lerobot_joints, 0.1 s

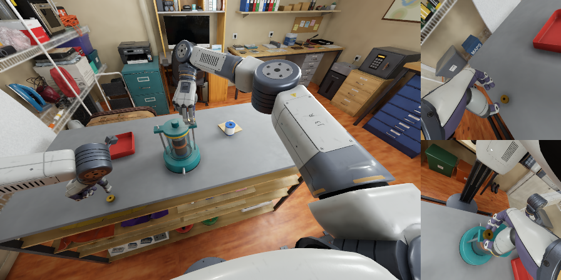R joints 101 8 -103 41 138 -110 -117, 583 -67 234, 1 -1 -100, -91 41 -1, 24, tips 15 28 124, 24 66 125, 7 67 125, -10 43 56, -22 42 51. L joints 104 51 -121 124 66 -100 148, 448 302 87, 0 0 -100, -26 -97 0, 40, tips 15 -19 124, 23 -74 125, 6 -75 125, -10 -40 66, -21 -39 60. Torso joints 675. Base. Camera 129 -21 568, 68 -18 -71, -26 -97 0
{"right_j1.pos": 101.4, "right_j2.pos": 7.6, "right_j3.pos": -102.8, "right_j4.pos": 41.3, "right_j5.pos": 137.8, "right_j6.pos": -110.3, "right_j7.pos": -117.1, "right_grip.pos": 25, "right_thumb_x.pos": 14.7, "right_thumb_y.pos": 27.6, "right_thumb_z.pos": 123.5, "right_index_x.pos": 24.0, "right_index_y.pos": 65.6, "right_index_z.pos": 125.1, "right_middle_x.pos": 6.9, "right_middle_y.pos": 67.2, "right_middle_z.pos": 125.2, "right_ring_x.pos": -9.8, "right_ring_y.pos": 43.0, "right_ring_z.pos": 56.1, "right_little_x.pos": -21.9, "right_little_y.pos": 42.0, "right_little_z.pos": 51.0, "left_j1.pos": 103.9, "left_j2.pos": 51.4, "left_j3.pos": -120.8, "left_j4.pos": 124.1, "left_j5.pos": 66.2, "left_j6.pos": -100.1, "left_j7.pos": 148.2, "left_grip.pos": 42, "left_thumb_x.pos": 14.9, "left_thumb_y.pos": -18.9, "left_thumb_z.pos": 123.9, "left_index_x.pos": 23.3, "left_index_y.pos": -73.9, "left_index_z.pos": 125.4, "left_middle_x.pos": 6.3, "left_middle_y.pos": -74.7, "left_middle_z.pos": 125.3, "left_ring_x.pos": -9.7, "left_ring_y.pos": -40.2, "left_ring_z.pos": 65.8, "left_little_x.pos": -21.5, "left_little_y.pos": -39.2, "left_little_z.pos": 59.6, "t1.pos": 674.6, "forward.pos": 0.0, "left.pos": 0.0, "turn_left.pos": 0.0}

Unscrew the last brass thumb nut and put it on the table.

{"right_j1.pos": 103.2, "right_j2.pos": 19.6, "right_j3.pos": -102.8, "right_j4.pos": 57.8, "right_j5.pos": 141.9, "right_j6.pos": -89.5, "right_j7.pos": -89.2, "right_grip.pos": 34, "right_thumb_x.pos": 14.8, "right_thumb_y.pos": 22.9, "right_thumb_z.pos": 124.5, "right_index_x.pos": 24.0, "right_index_y.pos": 71.6, "right_index_z.pos": 125.1, "right_middle_x.pos": 6.8, "right_middle_y.pos": 70.5, "right_middle_z.pos": 125.5, "right_ring_x.pos": -9.8, "right_ring_y.pos": 42.1, "right_ring_z.pos": 60.1, "right_little_x.pos": -20.9, "right_little_y.pos": 40.0, "right_little_z.pos": 56.0, "left_j1.pos": 103.9, "left_j2.pos": 51.3, "left_j3.pos": -120.8, "left_j4.pos": 124.2, "left_j5.pos": 66.2, "left_j6.pos": -100.2, "left_j7.pos": 148.3, "left_grip.pos": 43, "left_thumb_x.pos": 14.5, "left_thumb_y.pos": -18.2, "left_thumb_z.pos": 123.7, "left_index_x.pos": 23.1, "left_index_y.pos": -74.2, "left_index_z.pos": 124.8, "left_middle_x.pos": 6.3, "left_middle_y.pos": -75.2, "left_middle_z.pos": 125.0, "left_ring_x.pos": -9.7, "left_ring_y.pos": -40.3, "left_ring_z.pos": 65.6, "left_little_x.pos": -21.4, "left_little_y.pos": -39.4, "left_little_z.pos": 59.6, "t1.pos": 674.6, "forward.pos": 0.0, "left.pos": 0.0, "turn_left.pos": 0.0}
